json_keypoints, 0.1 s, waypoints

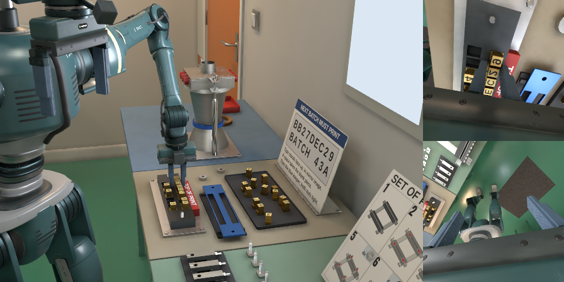R 370 -192 520, 0 0 -100, 0 -100 0, 110. L 159 436 47, 0 1 -100, 76 65 1, 23. Base. Camera 887 -752 749, -42 82 -38, 89 46 0
{"right": {"points": [369.5, -191.7, 640.2, 369.5, -126.6, 520.2, 369.5, -256.6, 520.1]}, "left": {"points": [158.8, 435.0, 167.4, 175.3, 449.8, 47.6, 142.6, 421.9, 47.3]}, "base": [0.0, 0.0, 0.000]}

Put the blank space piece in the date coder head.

{"right": {"points": [369.5, -191.7, 639.1, 369.5, -126.6, 519.1, 369.5, -256.6, 519.1]}, "left": {"points": [158.6, 435.2, 181.3, 175.2, 449.9, 61.4, 142.5, 422.0, 61.2]}, "base": [0.6, -0.3, -0.001]}
